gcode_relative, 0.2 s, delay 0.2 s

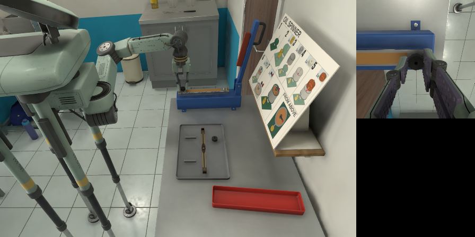R 568 281 122, 0 0 -100, -100 10 0, 24. Base. Camera 554 -779 778, -2 77 -63, 100 -4 -8

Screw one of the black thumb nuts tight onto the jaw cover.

G91 G1 X-0.1 Y-0.4 Z-0.1 A0.0 B0.0 C-24.3 S20.6
